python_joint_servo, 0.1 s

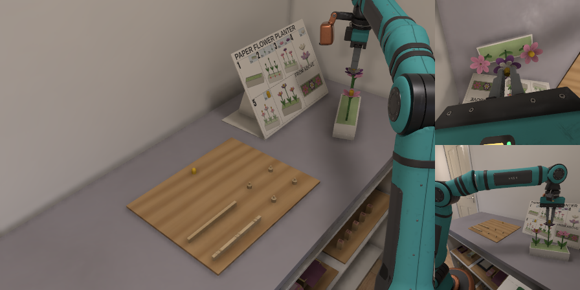R joints 30 17 71 0 92 -75, 728 -386 226, 0 1 -100, -70 71 0, 13. Camera -219 568 819, 73 -36 -58, -45 -89 -1
arm.servo_j([0.526, 0.303, 1.240, 0.006, 1.598, -1.305])
arm.gripper.move(0.013)

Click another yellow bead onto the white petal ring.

arm.servo_j([0.527, 0.305, 1.234, 0.006, 1.601, -1.307])
arm.gripper.move(0.000)
